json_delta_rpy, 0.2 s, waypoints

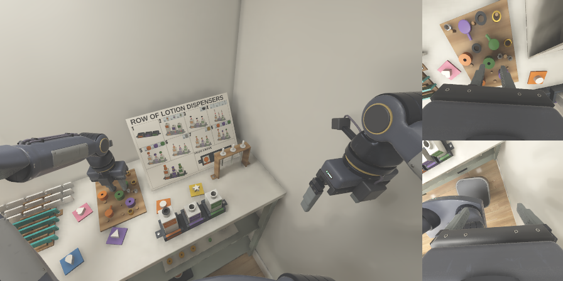R 219 -309 312, 0 0 -100, 0 -100 0, 110. L 508 255 71, 0 0 -100, -8 -100 0, 35. Base. Camera 53 -14 697, 71 -13 -69, -17 -98 0

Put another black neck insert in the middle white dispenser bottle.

{"right": {"position": {"x": 0.0, "y": 0.0, "z": -0.1}}, "left": {"position": {"x": 34.5, "y": 41.5, "z": -23.5}, "rotation": {"roll": 0.1, "pitch": -0.1, "yaw": -10.8}}, "base": {"forward": 0.5, "left": -0.4, "turn_left": 0.0}}
